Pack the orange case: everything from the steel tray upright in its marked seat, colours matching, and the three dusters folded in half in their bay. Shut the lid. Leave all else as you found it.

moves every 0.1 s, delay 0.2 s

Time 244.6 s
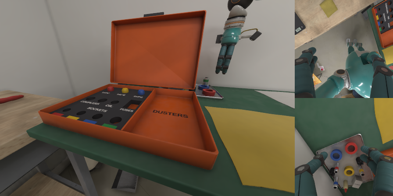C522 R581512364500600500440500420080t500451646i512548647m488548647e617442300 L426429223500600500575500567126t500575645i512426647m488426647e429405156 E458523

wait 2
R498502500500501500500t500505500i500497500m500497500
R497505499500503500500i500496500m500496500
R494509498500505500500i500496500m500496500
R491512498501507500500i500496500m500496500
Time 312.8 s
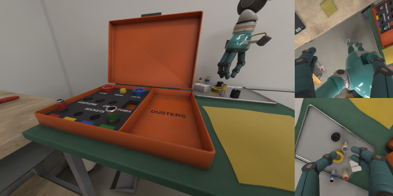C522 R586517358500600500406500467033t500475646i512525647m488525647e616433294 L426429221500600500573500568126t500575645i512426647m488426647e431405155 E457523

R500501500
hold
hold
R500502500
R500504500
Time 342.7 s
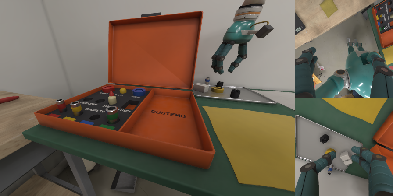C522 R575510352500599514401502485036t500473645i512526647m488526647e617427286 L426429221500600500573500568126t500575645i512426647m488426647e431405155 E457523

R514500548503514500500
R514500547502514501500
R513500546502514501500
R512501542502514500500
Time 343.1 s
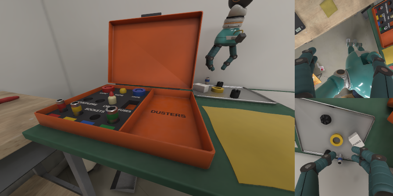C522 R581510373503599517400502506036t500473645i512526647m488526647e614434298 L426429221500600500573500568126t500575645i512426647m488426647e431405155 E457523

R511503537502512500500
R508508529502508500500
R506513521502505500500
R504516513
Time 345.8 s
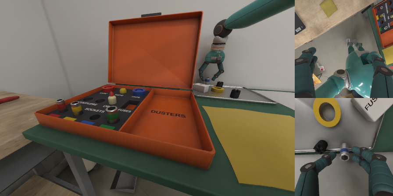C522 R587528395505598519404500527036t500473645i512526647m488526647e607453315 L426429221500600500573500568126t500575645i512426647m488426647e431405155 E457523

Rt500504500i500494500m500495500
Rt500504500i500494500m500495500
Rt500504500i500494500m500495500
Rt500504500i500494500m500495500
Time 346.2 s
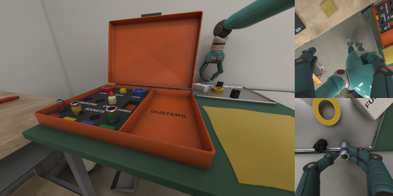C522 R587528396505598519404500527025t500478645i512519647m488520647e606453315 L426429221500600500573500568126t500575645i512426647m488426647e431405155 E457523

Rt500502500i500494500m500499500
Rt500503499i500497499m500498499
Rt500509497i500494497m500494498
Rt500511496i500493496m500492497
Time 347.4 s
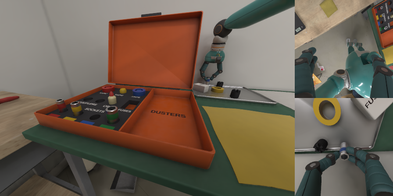C522 R587527396505598519404500527015t500483645i512513646m488516646e607453315 L426429221500600500573500568126t500575645i512426647m488426647e431405155 E457523

R500470496m500491497
R499466491500499500500t500512495i500491497m500489496
R498471477500496500500t500514494i500490496m500488496
R496480462500492500500t500515494i500489496
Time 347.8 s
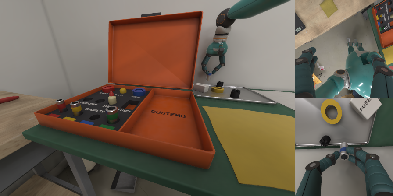C522 R587517394505598519404500527015t500483645i512513646m488516646e607450314 L426429221500600500573500568126t500575645i512426647m488426647e431405155 E457523

R496489453499490500500e515467464
R495495451499489500500t500514494
R492498452499488500500
R489499452499488500500
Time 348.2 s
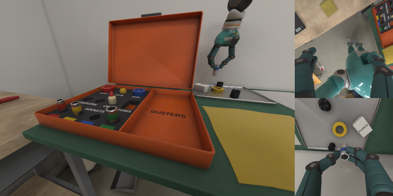C522 R586509378503598520401500515014t500483645i512513646m488516647e613437302 L426429221500600500573500568126t500575645i512426647m488426647e431405155 E457523

R486499453499486501500
R484498454499484501500
R482498455499484500500
R480499456500484500500
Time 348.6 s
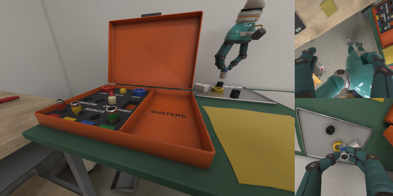C522 R581509357499598520400500495014t500483645i512513646m488516647e616427287 L426429221500600500573500568126t500575645i512426647m488426647e431405155 E457523

R477499458500484500500
R473498460499484501500
R469499465499484501500
R466500469499484500500
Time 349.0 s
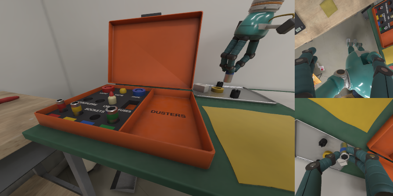C522 R572508339495598519404501471014t500483645i512513646m488516647e618422275 L426429221500600500573500568126t500575645i512426647m488426647e431405155 E457523

R461500474499485500500
R457500478499486500500
R454500483500486500500
R453500487500487501500e489513543
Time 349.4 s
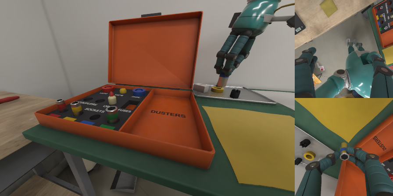C522 R556508325491598517413501450014t500483645i512513646m488516647e618423274 L426429221500600500573500568126t500575645i512426647m488426647e431405155 E457523

R452501490499488501500e486520551
R452501491500488501500
R454501492500488500500
R458500493500489501500
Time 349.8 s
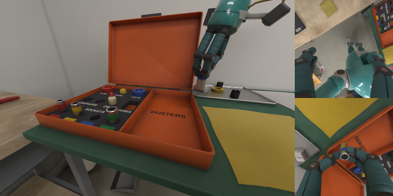C522 R536509320488598515425501434014t500483645i512513646m488516647e614429293 L426429221500600500573500568126t500575645i512426647m488426647e431405155 E457523

R457501492500489501500
R454500491500489500500e448560552
R451501490500488500500e440546541
R450501490500487500500m500487495e438534530
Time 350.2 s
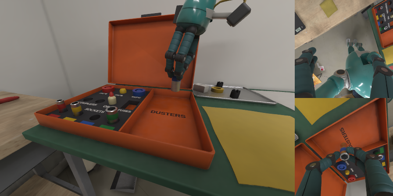C522 R517509316485598513437500423014t500483645i512513646m488516647e602453319 L426429221500600500573500568126t500575645i512426647m488426647e431405155 E457523

R451501489500487500500
R452500490500488500500
R453501490500488500500
R453501490500487500500
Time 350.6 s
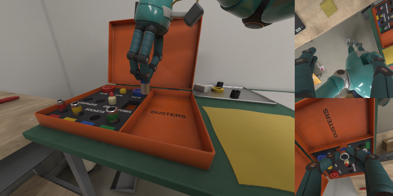C522 R496509312484598510452501412014t500483645i512513646m488516646e576469333 L426430221500600500573500568126t500575645i512426647m488426647e431405155 E457523

R456504491500488501500
R461508492500490501500
R469513493500493501500
R478517495
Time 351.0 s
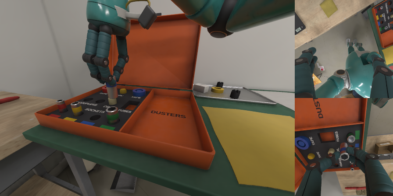C522 R476511308482598506469500405014t500483645i512513646m488516646e553475335 L426430221500600500573500568126t500575645i512426647m488426647e431405155 E457523

R485518497
R490517498
R494513498500500500500
R496508498
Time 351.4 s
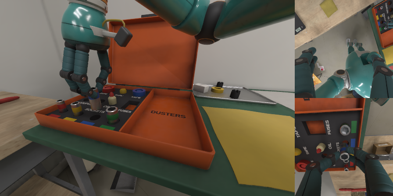C522 R467518306482598505473500404014t500483645i512513646m488516646e543479333 L426430221500600500573500568126t500575645i512426647m488426647e431405155 E457523

R498504499
hold
hold
hold
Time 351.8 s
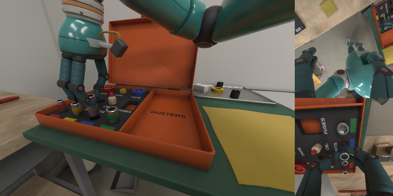C522 R466521305482598505473500404014t500483645i512513646m488516646e542482333 L426430221500600500573500568126t500575645i512426647m488426647e431405155 E457523

hold
R500501500
R500502499
R500503499
R500504500
R500505500
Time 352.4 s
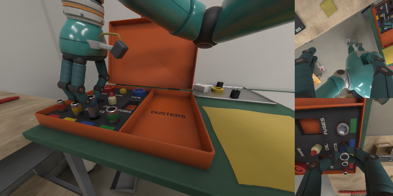C522 R466522305482598505473500404014t500483645i512513646m488516646e542482333 L426430221500600500573500568126t500575645i512426647m488426647e431405155 E457523

R501506500
R501506500
R500505500
R499504500
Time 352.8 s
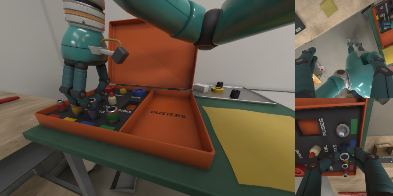C522 R466524305482598505473500404014t500483645i512513646m488516646e542483333 L426430221500600500573500568126t500575645i512426647m488426647e431405155 E457523

R500505500
R500505500
R500505500
R500505500
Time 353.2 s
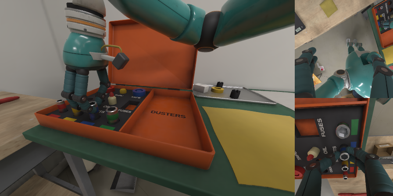C522 R466526305482598505473500404014t500483645i512513646m488516646e543485333 L426430221500600500573500568126t500575645i512426647m488426647e431405155 E457523

R501504500
R500503500
hold
R500500500
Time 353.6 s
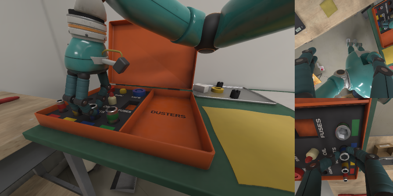C522 R466528305482598505473500404014t500483645i512513646m488516646e543485332 L426430221500600500573500568126t500575645i512426647m488426647e431405155 E457523

hold
R500500500
hold
hold
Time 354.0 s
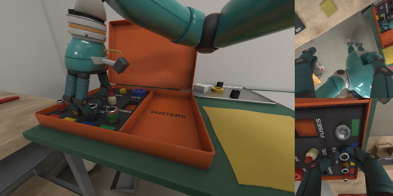C522 R466528305482598505473500404014t500483645i512512646m488516646e543485332 L426430221500600500573500568126t500575645i512426647m488426647e431405155 E457523

hold
Rt500511495i500492497m500490496
Rt500504499i500497499m500496499
Rt500499500i500501500m500501500
Rt500498500i500502500m500502500
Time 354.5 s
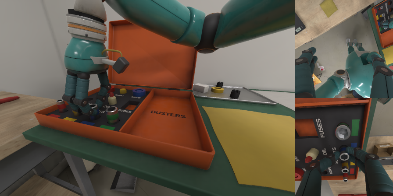C522 R466528305482598505473500404014t500483645i512513646m488516646e543485332 L426430221500600500573500568126t500575645i512426647m488426647e431405155 E457523

Rt500498500i500503500m500503500
Rt500497500i500504500m500504500
Rt500491500i500512500m500508500
Rt500493500i500510500
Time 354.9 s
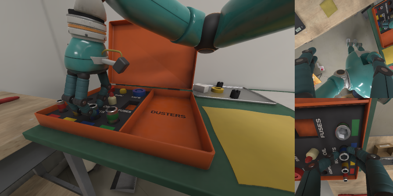C522 R466528305482598505473500404020t500480645i512515647m488518647e543485332 L426430221500600500573500568126t500575645i512426647m488426647e431405155 E457523

Rt500496500
Ri500503500
hold
hold
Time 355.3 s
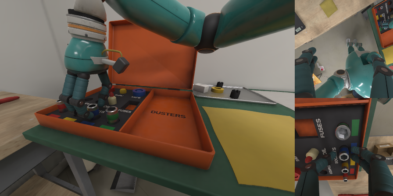C522 R466528305482598505473500404035t500473645i512525647m488525647e543485332 L426430221500600500573500568126t500575645i512426647m488426647e431405155 E457523

R500496500t500497500i500503500m500503500
R500491500
R501484500
R503478500
R512475502500503500500i500501500
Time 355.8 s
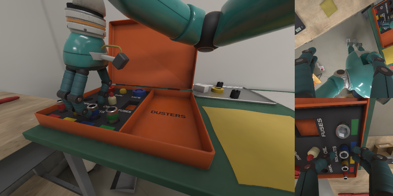C522 R466526305482598505473500404040t500470645i512528647m488528647e543485333 L426430221500600500573500568126t500575645i512426647m488426647e431405155 E457523

R524478505500506500500
R537486508500509500500
R546495509499511499500
R550499510499512499500
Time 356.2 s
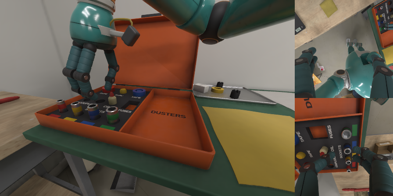C522 R473516306482598507467500406042t500470645i512529647m488529647e547479334 L426430221500600500573500568126t500575645i512426647m488426647e431405155 E457523

R550499510499513500500
R550499510499513500500
R550499510499512499500
R550499510499512499500
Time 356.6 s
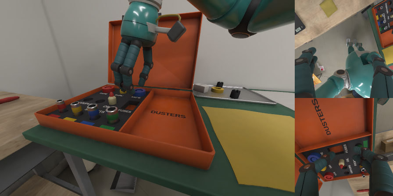C522 R494515311483598509450499413042t500470645i512529647m488529647e568475334 L426430221500600500573500568126t500575645i512426647m488426647e431405155 E457523

R549499509499512499500
R546499509500511499500
R542499509500510499500
R540499508499509499500
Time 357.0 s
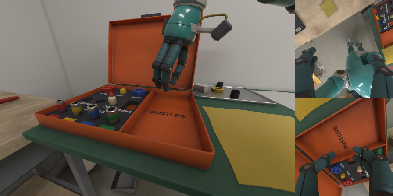C522 R516515315486598510435499424042t500470645i512529647m488529647e594464325 L426430221500600500573500568126t500575645i512426647m488426647e431405155 E457523

R541498508499510500500e524430442
R543498508500511500500e516438440
R546498510500511500500e513456443
R549499511499512499500e510469448
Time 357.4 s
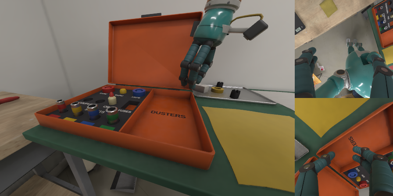C522 R533514319488599512425499434042t500470645i512529647m488529647e610437304 L426430221500600500573500568126t500575645i512426647m488426647e431406155 E457523

R549499514499513500500e507478455
R548498517500513500500
R545498522500513499500
R543500527499514499500
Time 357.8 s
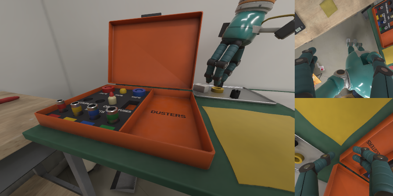C522 R552514323490599513415498447042t500470645i512529647m488529647e614422282 L426430221500600500573500568126t500575645i512426647m488426647e431405155 E457523

R539500532499515499500
R536500536499516499500
R531500539499515499500
R528500542500515499500
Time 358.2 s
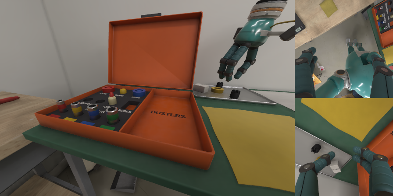C522 R572514337493599514405498469042t500470645i512529647m488529647e616420276 L426430221500600500573500568126t500575645i512426647m488426647e431406155 E457523

R526500544500515499500
R526500544500515499500
R525500544500515499500
R525500544500515499500
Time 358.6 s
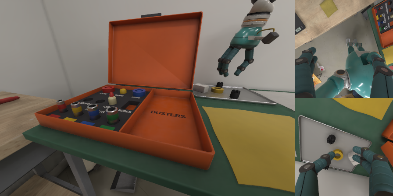C522 R584514355497599513400498491042t500470645i512529647m488529647e615424284 L426430221500600500573500568126t500575645i512426647m488426647e431406155 E457523

R525500544500514499500
R525500543500514499500
R522502539500514499500
R519506534500513499500
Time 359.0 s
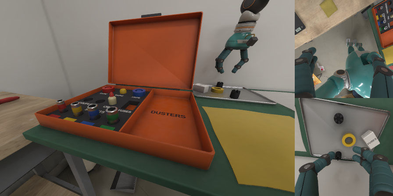C522 R595514374500599512401499512042t500470645i512529647m488529647e614432296 L426430221500600500573500568126t500575645i512426647m488426647e431406155 E457523

R514514525501508499500
R509520517501503499500
R505520510
R502517505
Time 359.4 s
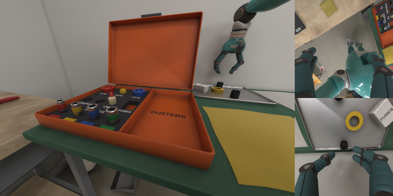C522 R602518387503599512404500527042t500470645i512529647m488529647e611443307 L426430221500600500573500568126t500575645i512426647m488426647e431405155 E457523

R501512502
R500508501
hold
hold
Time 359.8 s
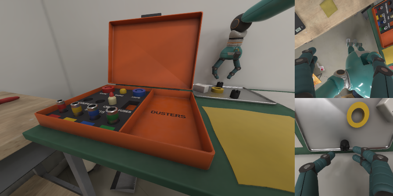C522 R603524389503599512404500527042t500470645i512529647m488529647e610448310 L426430221500600500573500568126t500575645i512426647m488426647e431406155 E457523

hold
R500501500
R500504500
R500507500
R500509500
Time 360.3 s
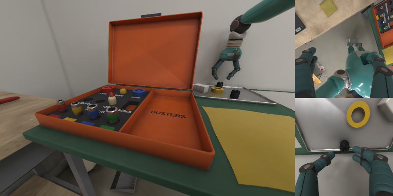C522 R603525389503599512404500527042t500470645i512529647m488529647e610448311 L426430221500600500573500568126t500575645i512426647m488426647e431405155 E457523

R500511500
R500512500
R500511500
R500510500
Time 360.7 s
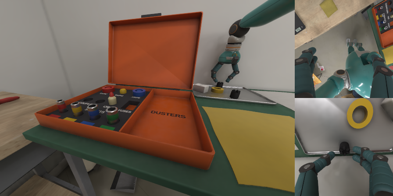C522 R603530389503599512404500527042t500470645i512529647m488529647e610449311 L426430221500600500573500568126t500575645i512426647m488426647e431406155 E457523

R500508500
R500505500
hold
hold
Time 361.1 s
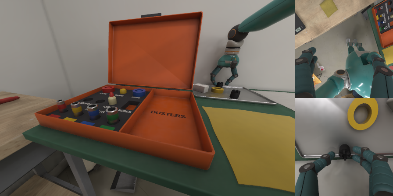C522 R603534389503599512404500527042t500470645i512529647m488529647e609451312 L426430221500600500573500568126t500575645i512426647m488426647e431406155 E457523

hold
Rt500505500i500495500m500495500
hold
Rt500505500i500495500m500495500
Rt500505500i500495500m500495500
Rt500505500i500495500m500495500
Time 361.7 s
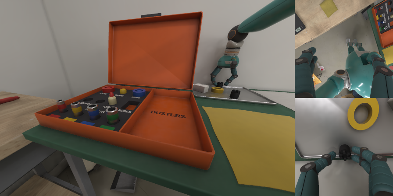C522 R603534389503599512404500527035t500473645i512526647m488525647e609451312 L426430221500600500573500568126t500575645i512426647m488426647e431406155 E457523

Rt500505500i500495500m500495500
Rt500505500i500495500m500495500
Rt500499500i500499500m500495500
Rt500505498i500496498m500496498
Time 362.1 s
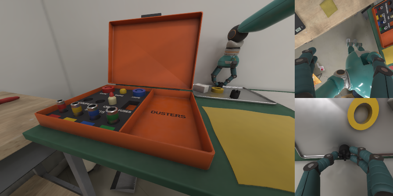C522 R603534389503599512404500527025t500479646i512521647m488520647e609451312 L426430221500600500573500568126t500575645i512426647m488426647e431406155 E457523

Rt500512496i500491497m500493497
Rt500517493i500489496m500490496
Rt500516494
Ri500488496m500489496
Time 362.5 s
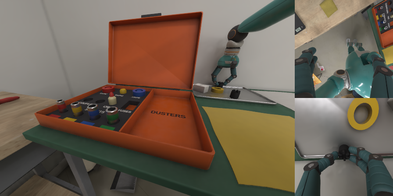C522 R603534389503599512404500527022t500479645i512519646m488518646e609451312 L426430221500600500573500568126t500575645i512426647m488426647e431406155 E457523

hold
hold
R500496500
R500491500
R500483500
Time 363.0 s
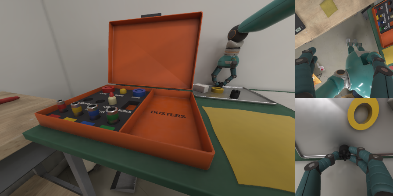C522 R603534389503599512404500527021t500481645i512519646m488518646e609451312 L426430221500600500573500568126t500575645i512426647m488426647e431406155 E457523

R499477499
R498469497
R496464492500499500500
R488470479500494500500
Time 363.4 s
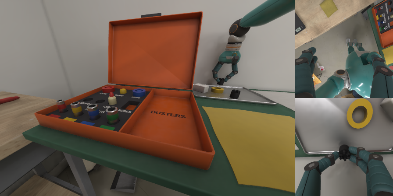C522 R603527389503599512404500527021t500481645i512519646m488518646e610449311 L426430221500600500573500568126t500575645i512426647m488426647e431405155 E457523

R481481466499488500500
R477490459499486500500
R476496456500486500500
R475499455500485501500
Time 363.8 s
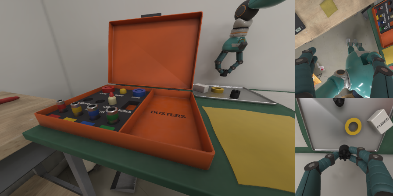C522 R598515381502599513402500518021t500481645i512519646m488518646e612438303 L426430221500600500573500568126t500575645i512426647m488426647e431405155 E457523

R474499456499485501500
R474499456499486500500
R475498456499486500500
R474498456499485501500
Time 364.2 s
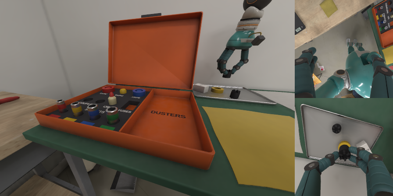C522 R587514362500599513400500497021t500481645i512519646m488518646e614427290 L426430221500600500573500568126t500575645i512426647m488426647e431405155 E457523

R473498457499485501500
R469499460500485500500
R465499464499485500500
R459499472499485501500e505508505
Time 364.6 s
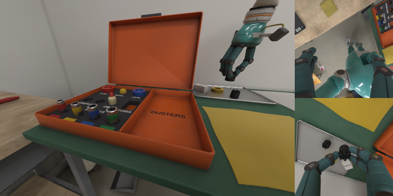C522 R576513343497599513403500475021t500481645i512519646m488518646e614421280 L426430221500600500573500568126t500575645i512426647m488426647e431405155 E457523

R455500479499486501500e504514518
R452500488500487500500
R450500495500488500500
R448501500500488501500
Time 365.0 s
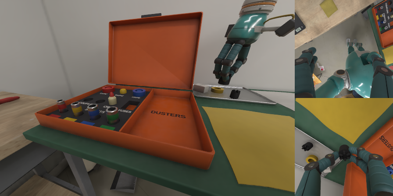C522 R559512329494599511411500454021t500481645i512519646m488518646e615422281 L426430221500600500573500568126t500575645i512426647m488426647e431405155 E457523

R449501504500489501500
R449501505500490500500
R449501505500490500500
R448501505500489501500e461562552 Le500500500
